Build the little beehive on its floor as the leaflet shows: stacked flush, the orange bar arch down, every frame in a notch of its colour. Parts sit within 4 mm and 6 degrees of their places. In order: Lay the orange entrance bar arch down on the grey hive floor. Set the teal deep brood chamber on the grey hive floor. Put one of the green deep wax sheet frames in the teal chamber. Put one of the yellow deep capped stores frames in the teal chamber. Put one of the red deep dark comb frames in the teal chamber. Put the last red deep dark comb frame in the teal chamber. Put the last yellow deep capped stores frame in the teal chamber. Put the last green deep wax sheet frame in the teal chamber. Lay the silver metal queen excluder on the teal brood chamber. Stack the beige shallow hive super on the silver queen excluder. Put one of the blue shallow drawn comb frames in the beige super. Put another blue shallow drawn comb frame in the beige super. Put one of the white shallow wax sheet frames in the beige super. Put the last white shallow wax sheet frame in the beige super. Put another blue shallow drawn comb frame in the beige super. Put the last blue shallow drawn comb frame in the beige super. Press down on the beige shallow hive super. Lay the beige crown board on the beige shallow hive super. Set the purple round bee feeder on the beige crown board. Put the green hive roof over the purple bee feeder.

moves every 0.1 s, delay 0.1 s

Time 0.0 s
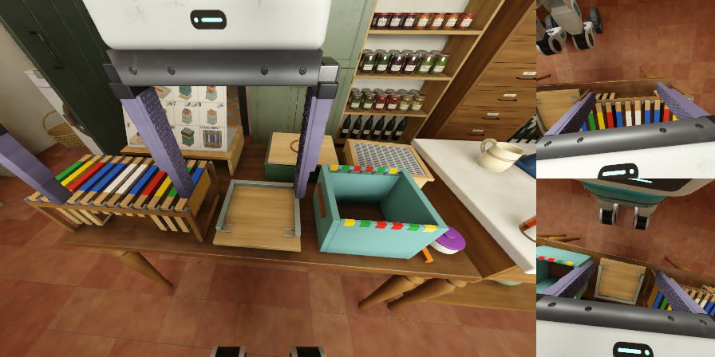C544 R490548288500600500400500500128e564495284 L396564297500600500400500500128e368509229

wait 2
L500501502501501500500
L500503505502502500500
L501505508504504499500
L501506512505506499500
L502507515507507500500e498504499
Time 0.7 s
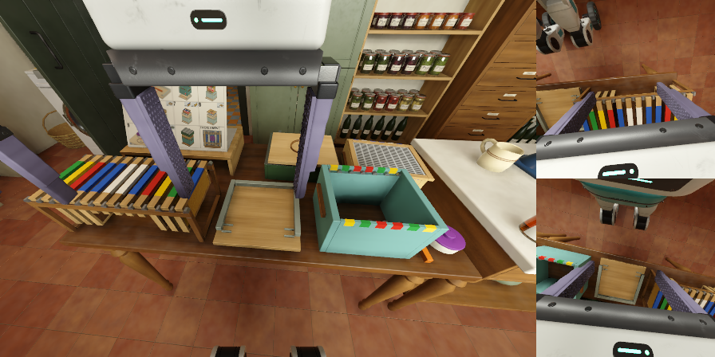C544 R490548288500600500400500500128e564495284 L396566301501600505400501506128e367511229

L503508518509508500500e497506499
L504509521510511500500e496509499
L504509524512513500500e495512499
L506509527513514500500e494514499
L509507530515515500500e494516500
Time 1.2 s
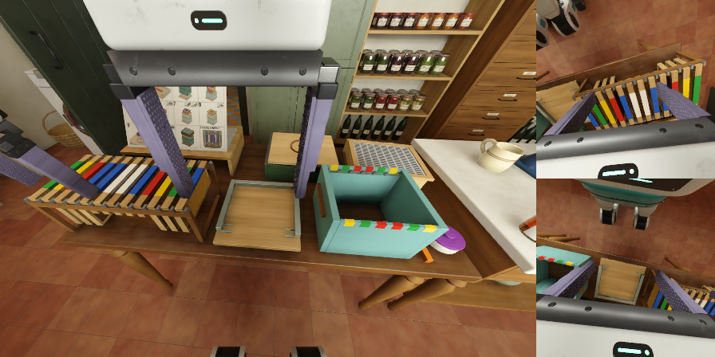C544 R490548288500600500400500500128e564495284 L399571313504597525404497527128e365516229

L512505532517517501500e494517499
L515503533519519502500e494518499
L519500533521521503500e494520499
L522496534523522504500e494523499
L527491533525523505500e494525500
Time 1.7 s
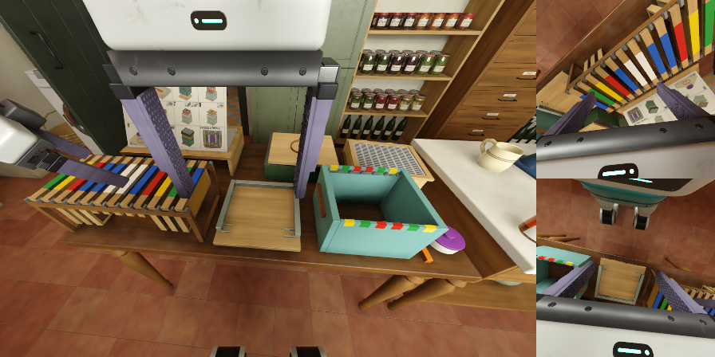C544 R490548288500600500400500500128e564495284 L408572331515582554421477557128e362525229

L532486530527524506500e495526501
L537480526530525507500e496527500
L542473522532525507500e496529500
L546466516534525507500e497531502
L547460509536522507500
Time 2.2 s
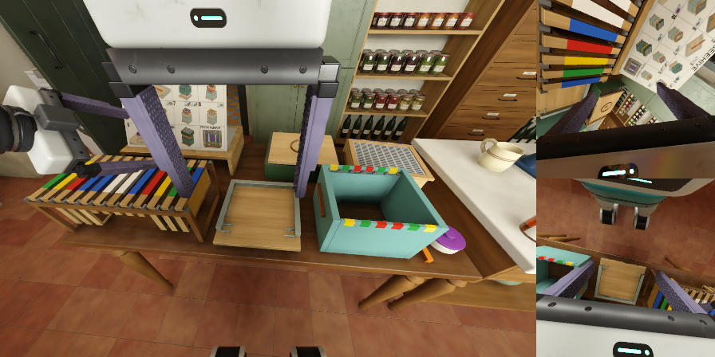C544 R490548288500600500400500500128e564495284 L429559344539546580457433560128e360538229

L542453503537518505500e499527502
L530454502532512500500e500524504
L512460506522505493500e500511503
L497470509512501491500e499499502
L490478510508499494500e499496500
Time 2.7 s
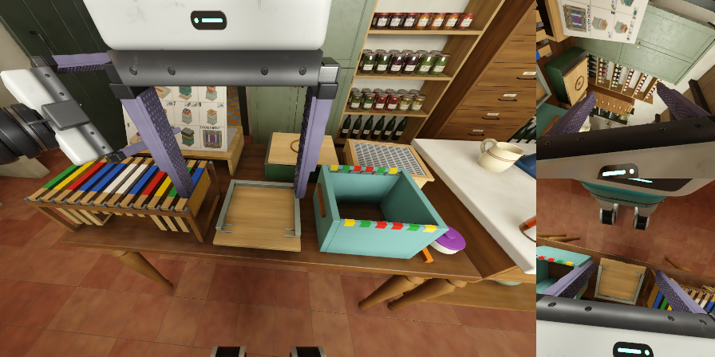C544 R490548288500600500400500500128e564495284 L441538347554504584462411528128e360545230

L489481508510500501500e499495499
L490484505513500509500e500495497
L492485502516500515500
L493486501517500517500
L493488500517500518500
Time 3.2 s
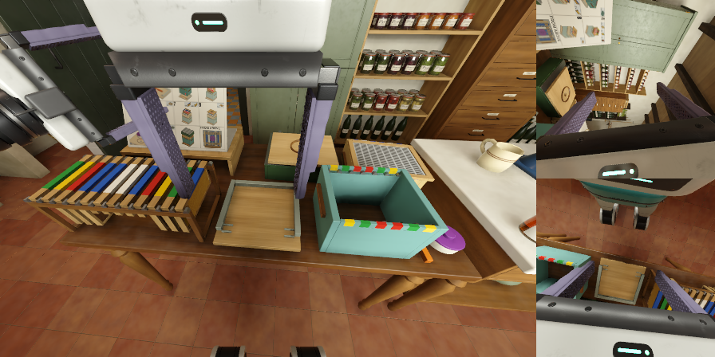C544 R490548288500600500400500500128e564495284 L436528349555491583479402504128e360542229

L493491499516500519500
Re500499501 L494494498515500520500e500497495
L495496496517501522500e499499496
L502494492523504530500e499500498
L513492484530508537500e499501501
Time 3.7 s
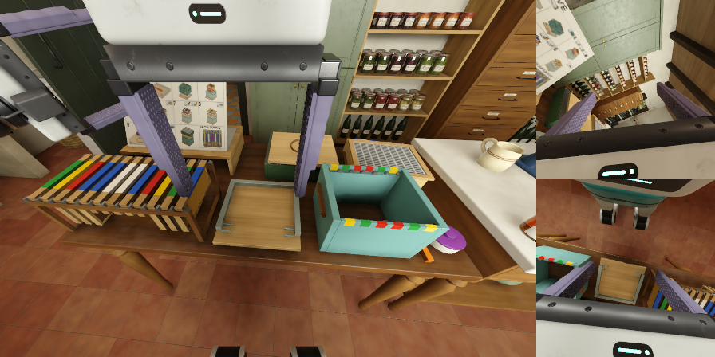C544 R490548288500600500400500500128e564495284 L434524347562488578521407470128e360540227

L524493478535512540500
L527495475537514540500
L526500474537514538500e500503509
L523505473537515536500e500503510
Re500499500 L522512472537517535500e501499511
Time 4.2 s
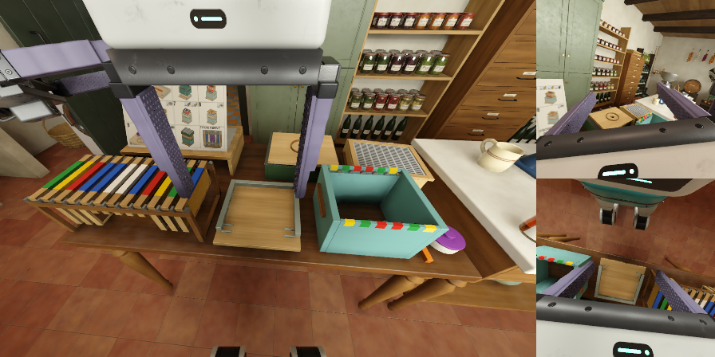C544 R490549288500600500400500500128e564495285 L448525332586499551550488414128e360544231

Re500500499 L520521472536519535500e501497512
L520531466541525541500e503496516
Re500500499 L517544462543530547500e503494519
L507547470533528541500e504493518
L496545477525525535500e504494518
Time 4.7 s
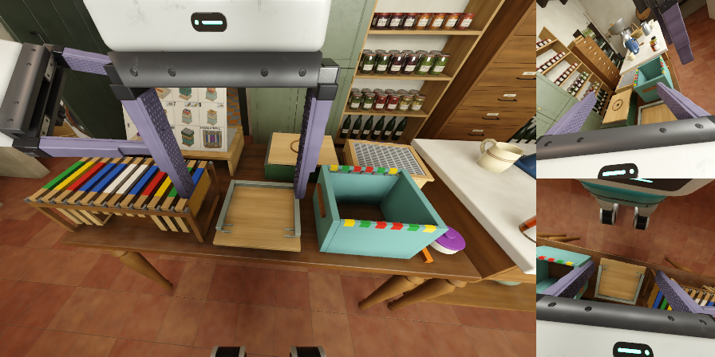C544 R490548288500600500400500500128e564494284 L455541318591535523499558418128e361541239

L487543481521525533500e504493516
L479539484518524532500e504490514
L473533488515522530500e505488514
L469528491512521529500e505489514
L465523494510520527500e505488512
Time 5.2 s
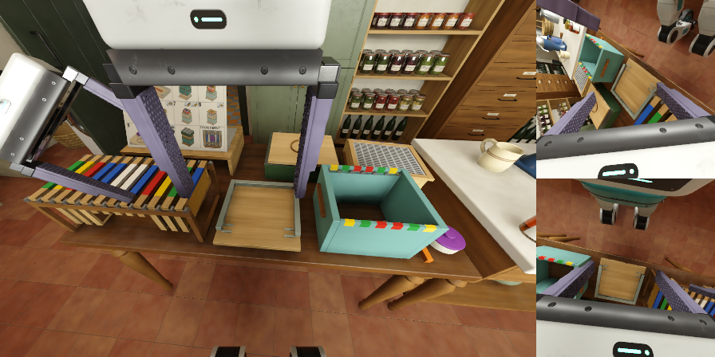C544 R490548288500600500400500500128e564494284 L443561310563577506433559455128e363536246

L464517496508518525500e504487508
L464511496506516524500e504487507
L465506497504514522500e504490508
L466503498502512520500e504490507
L469501498501510517500e504489505
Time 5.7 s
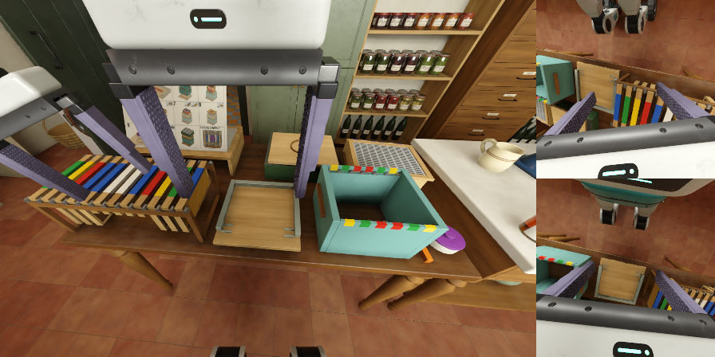C544 R490548288500600500400500500128e564494284 L423567309526596502405526485128e365530250

L473497498501509515500
L476496498500508513500
L480496498500506511500
L485496499500504509500
L489497499500503506500e502494501
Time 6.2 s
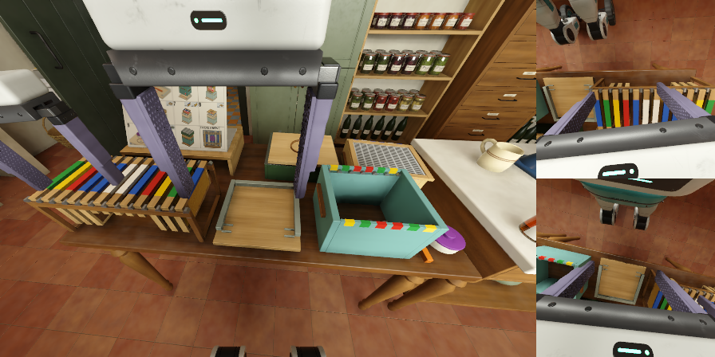C544 R490548288500600500400500500128e564494284 L410565308502600500400502499128e367527252

L493498499499502504500e501494499
L497499499
hold
L500500500
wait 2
R500498500 L500498500
R500493500e500494501 L500493500e500494500
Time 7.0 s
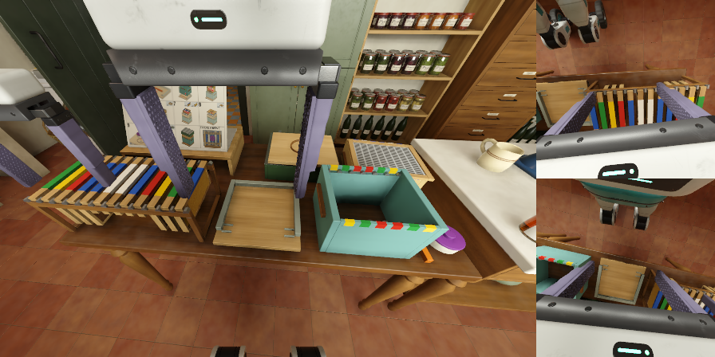C544 R490548288500600500400500500128e564494284 L409564307500600500400500500128e367525252

R500486500e500486501 L500486500e500486500
R500481500e500480500 L500481500e500480500
R500476500e499478499 L500476500e501478500
R500475500e499479499 L500475500e501478501
R500479500e500480500 L500478500e500480500
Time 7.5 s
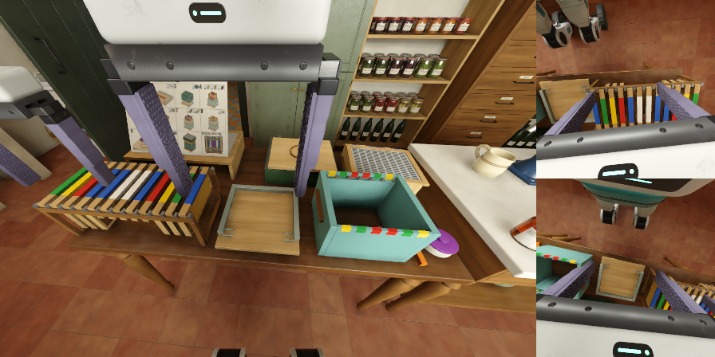C544 R490547288500600500400500500128e564493284 L409563307500600500400500500128e367524252

R500480500e500480500 L500479500e500480500
R500480500e500480500 L500480500e500480500
R500480499e500480500 L500481500e500481500
R500481500e500480500 L500482500e500481500
R500481500e500481500 L500482500e500481499
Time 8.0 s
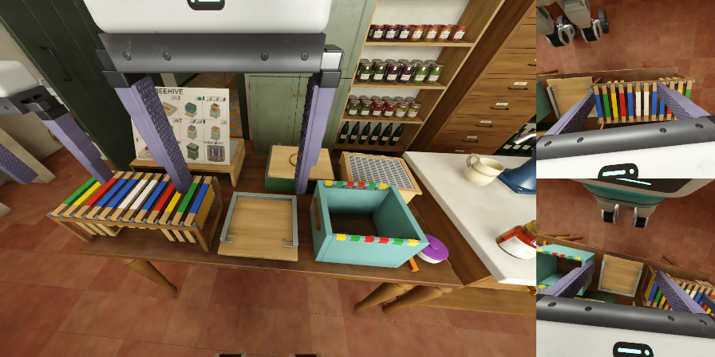C544 R490546288500600500400500500128e564494284 L409562307500600500400500500128e367525252

R500482500e500482501 L500482500e500481500
R500482500e500481501 L500481500e500481500
R500484500e501481501 L500484500e499481499
R500489500e501485501 L500490500e499485498
hold
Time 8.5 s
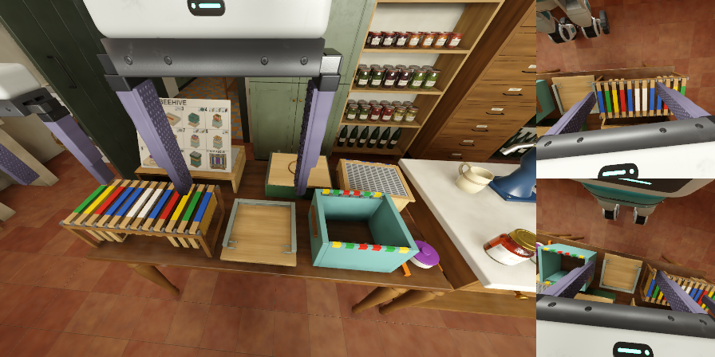C544 R490548288500600500400500500128e564494284 L409564307500600500400500500128e367524252

hold
hold
hold
hold
L500499500 B499500498
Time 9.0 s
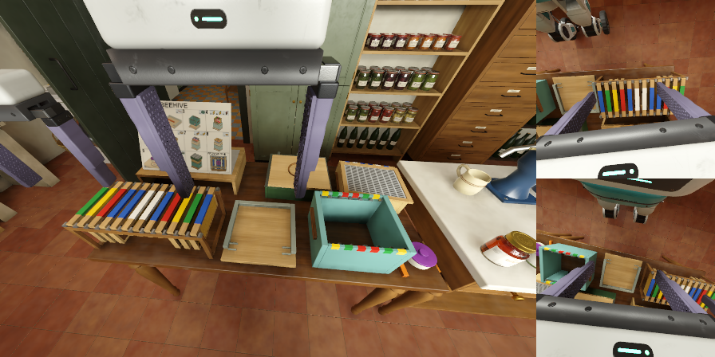C544 R490548288500600500400500500128e564495284 L409564307500600500400500500128e367525252

B495500488
B488500472
L501499500 B481501456
L502499500 B476501444
R501500499 B473501437
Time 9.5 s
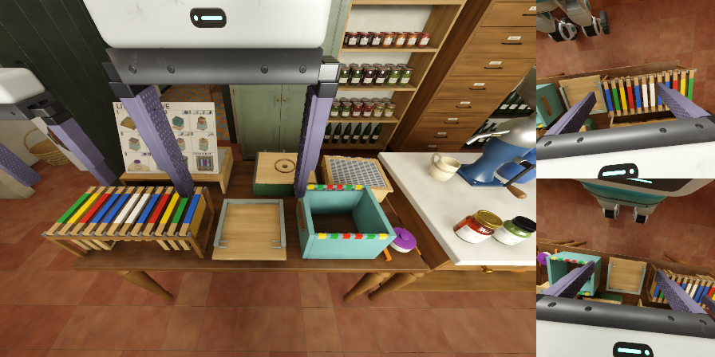C544 R490548288500600500400500500128e564495284 L409564308500600500400500500128e367525252

R501500500 B472502435
B474502438
B478501447
B484501461
B490501477
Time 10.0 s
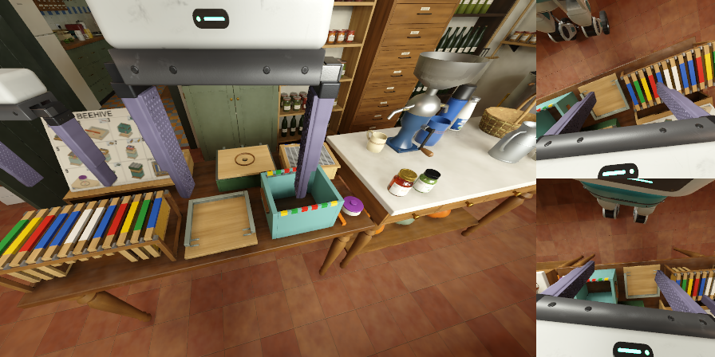C544 R490548288500600500400500500128e564495285 L409564308500600500400500500128e367525252

R498500501 L499500500 B499500491
L498500499 B510500493
B523500485
B535499474
L502501504 B546498465
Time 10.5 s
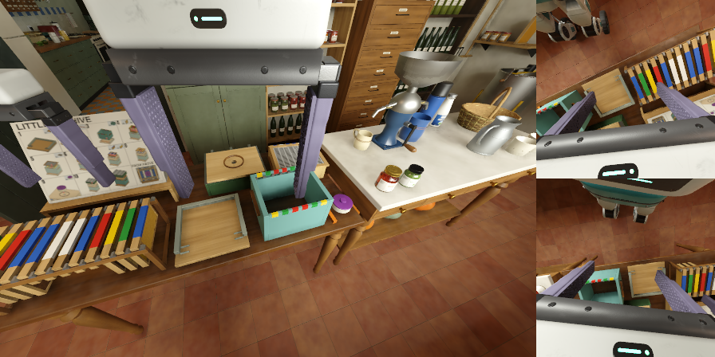C544 R490548288500600500400500500128e563495283 L409564307500600500400500500128e367525248

B554498459
B559498455
B561497454
R501500500 B561497454
B558497456
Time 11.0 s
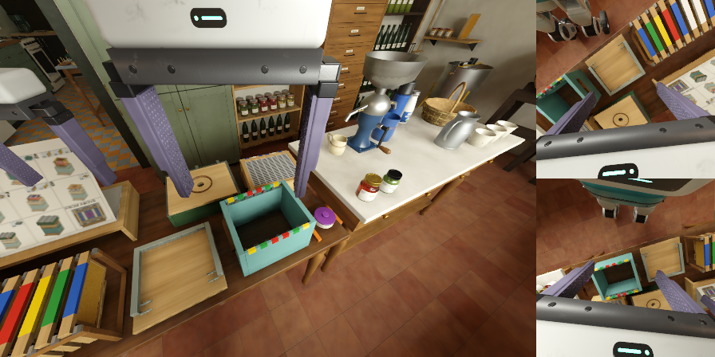C544 R490548288500600500400500500128e564495284 L409564308500600500400500500128e367525252

B552498459
B544499466
B534499474
L499499498501500500500 B522499484
R499499498 L499499497 B509500493
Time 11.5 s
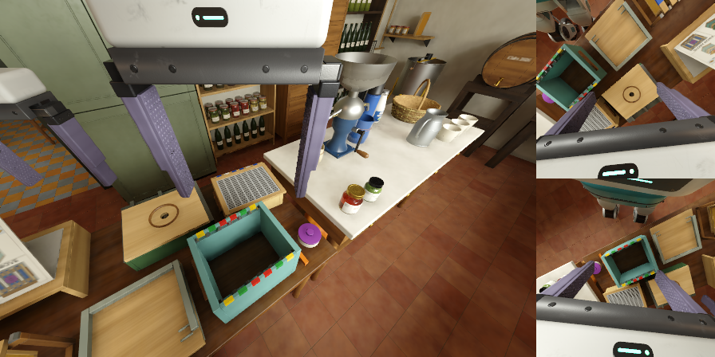C545 R490548288500600500400500500128e564495283 L409564307500600499400500500128e367525250

B501500504
B498500516
B499500528
B500500538
L499500500 B501500548
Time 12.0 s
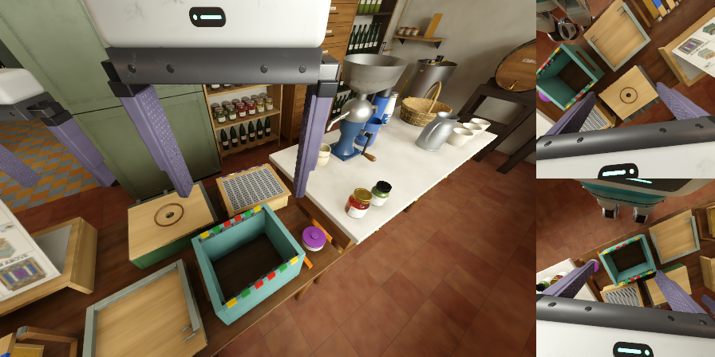C544 R490548288500600500400500500128e564495284 L409564307500600500400500500128e367525251

L499500499 B501500557
R499500499 L499500499 B500500565
B500500571
B500500574
B500500576
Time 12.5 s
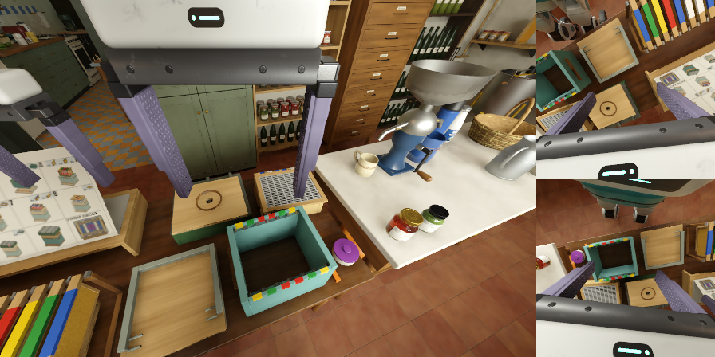C544 R490548288500600500400500500128e564495284 L408564307500600500400500500128e367525251

L500500500 B500500576
R500500500 B500500575
B500500571
B500500565
B500500558
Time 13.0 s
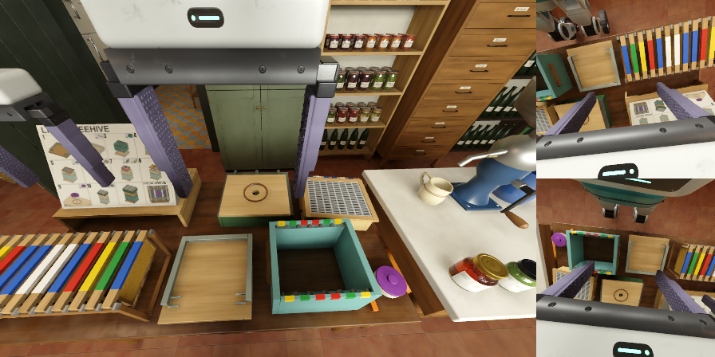C544 R490548288500600500400500500128e564495284 L408564307500600500400500500128e367525251

B500500550
B499500540
L501500501 B499500529
R501500500 B500500518
hold
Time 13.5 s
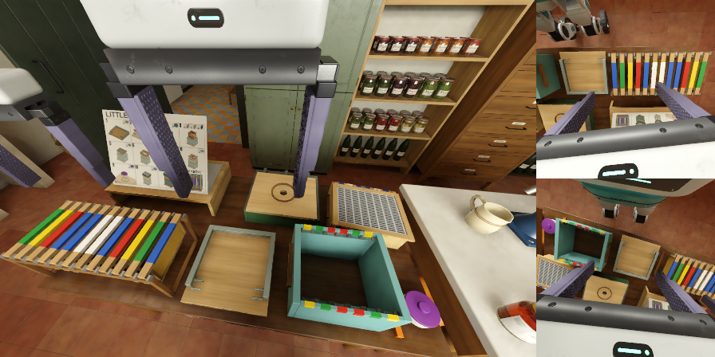C544 R490548288500600500400500500128e564495285 L408564307500600500400500500128e367525252

R501500501 L501500501
hold
hold
hold
hold
hold
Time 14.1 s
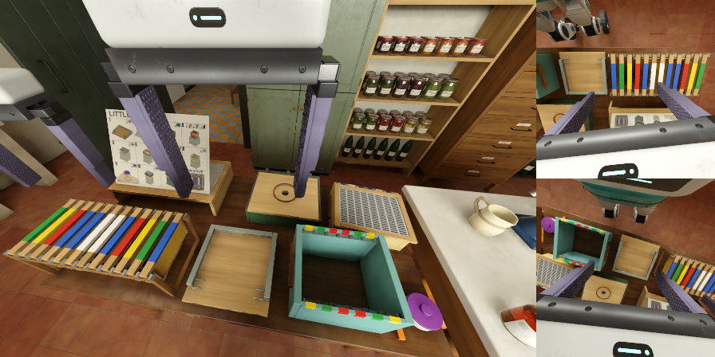C544 R490548288500600500400500500128e564495284 L409564307500600500400500500128e367525252

R507502502500497500500 L500500500500497500500
R515504504500493499500 L500501500500493500500
R524507507500489499500 L501501500499489500500
R531509509500485499500 L501501500499485500500
R536510510500483498500 L501501501499483500500
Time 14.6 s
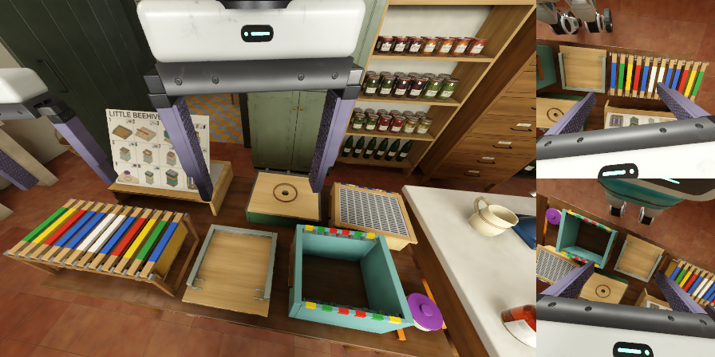C544 R500551290501600500401501484128e573499286 L409564307500600499401500484128e367525252

R538511510501483498490 L501501501498483500489
R538511511501482498500e532514498 L501501500498482499500
R538511511500482497481e532510493 L502501500499482499480
R538511511501483497500e531508490 L501501500499482500500
R538511511501482498488e532506486 L501502500499482500490
